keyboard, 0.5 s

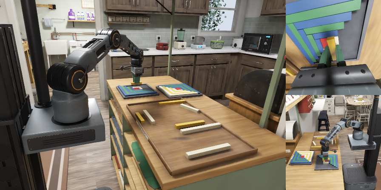R -39 363 1249, -1 100 -1, -35 1 94, 17. Base. Camera 435, 1 35 94, 100 -2 0

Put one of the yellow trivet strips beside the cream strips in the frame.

> a11 f15 w25 e1 x17
